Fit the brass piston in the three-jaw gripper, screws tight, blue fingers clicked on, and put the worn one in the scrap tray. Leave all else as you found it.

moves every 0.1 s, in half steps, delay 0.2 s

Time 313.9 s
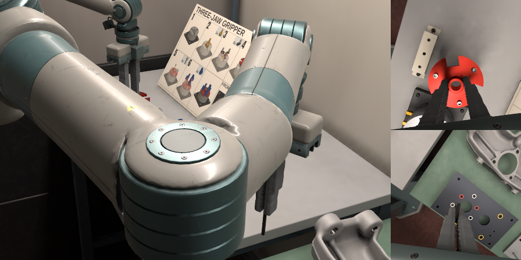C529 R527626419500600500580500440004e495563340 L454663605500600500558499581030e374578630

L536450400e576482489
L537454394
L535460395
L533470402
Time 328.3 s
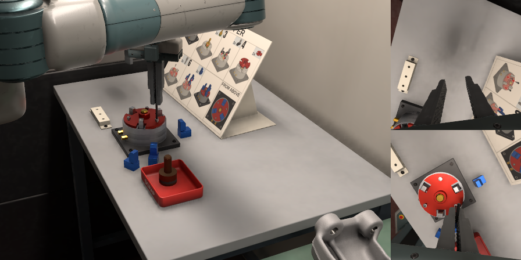C529 R475651566500600500592500461004e517563495 L454649635500600500559500581039e369569631

R500498497500636500500
R499498496500636500500
R499498496500636500500
R499498496502636499500e498500504
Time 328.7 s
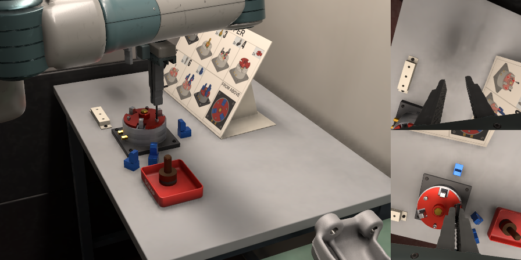C529 R475651566500600500533500405004e517564494 L454649635500600500559500581039e369569631

R499498496500636500500
R499498496500636500500
R499498496500636500500
R499498496500638500500
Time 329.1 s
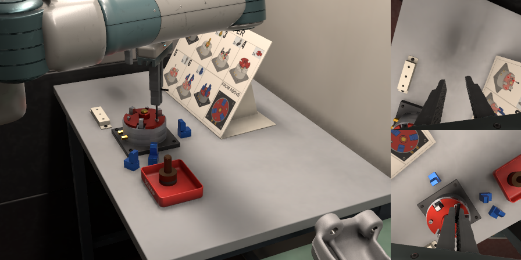C529 R475651566500600500451500413004e518564494 L454649635500600500559500581039e369570631

R499498496500638500500
R499498496500636500500
R498498497500636500500
R498498497498636501500
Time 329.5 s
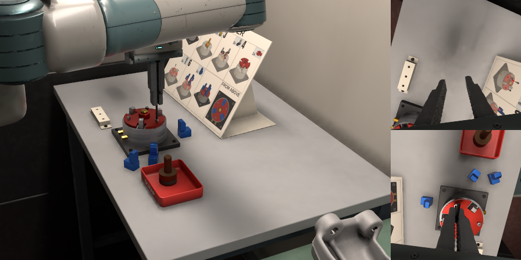C529 R475651566500600500402500479004e518565494 L454649635500600500559500581039e369570631

R498498497498638501500
R498498497500638500500
R498498497500636500500e495502506
R498498497500636500500
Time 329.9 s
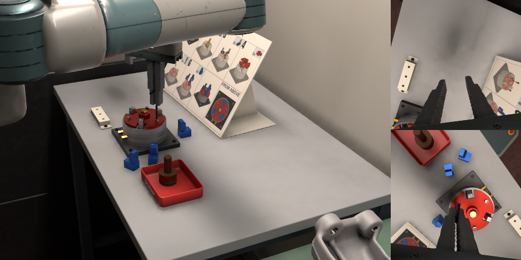C529 R475651566500600500419500559004e518566494 L454649635500600500559500581039e369570631

R499498498498636501500
R499498498500638500500
R499498498500638500500
R499498498500636500500
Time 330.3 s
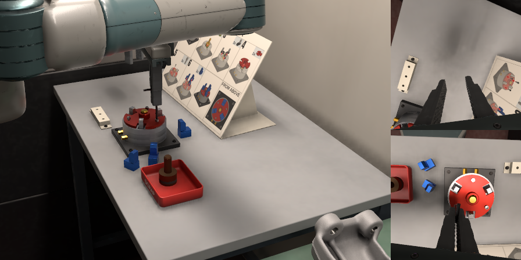C529 R475651566500600500480500598004e518566494 L454649635500600500559500581039e369569631

R500498497500606500500
R499498496500562500500
hold
hold
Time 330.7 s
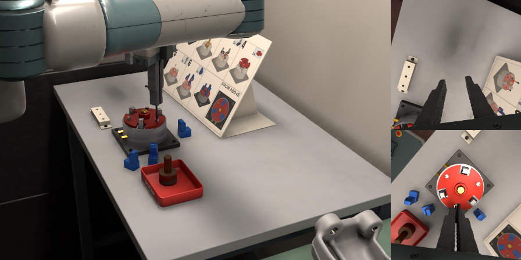C529 R475651566500600500561500580004e518568494 L454649635500600500559500581039e369569631

hold
hold
R500492497500490500500
R500486497500474500500
R499486496500436500500
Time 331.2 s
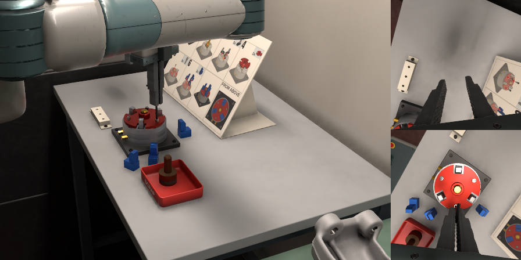C529 R475651566500600500565500576004e518568494 L454649635500600500559500581039e369569631

R498492497500402500500
R498496497500378500500
R499498498501370502500e498492504
R500498497501366502500
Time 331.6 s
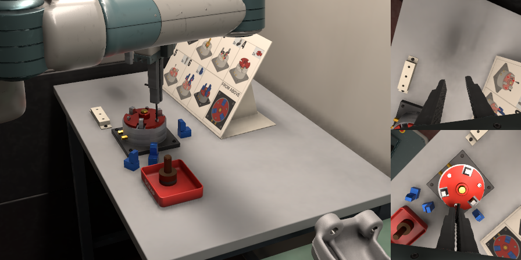C529 R475650566500600500527500596004e518567494 L454649635500600500559500581039e369569631

R500498497501366502500
R502498496500366500500
R501498494500366500500
R499498496502366499500
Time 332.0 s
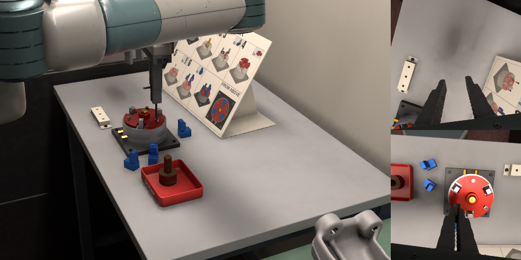C529 R475650566500600500448500585004e518565494 L454649635500600500559500581039e369569631

R499498496503366500500
R500498497501366502500
R500498497500366500500
R499498498500366500500
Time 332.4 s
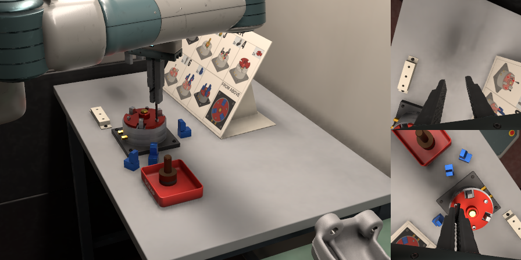C529 R475650565500600500402500519004e518565494 L454649635500600500559500581039e369569631

R499498498500366500500
R499498498500366500500
R500498497500366500500e496494505
R500498497500366500500
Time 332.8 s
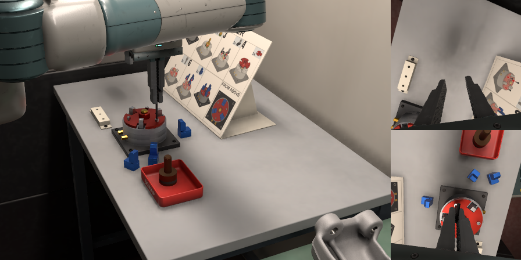C529 R475650566500600500419500441004e518564494 L454649635500600500559500581039e369569631

R500496497500366500500
R499496498500366500500
R498498497500364500500
R498498497500364500500
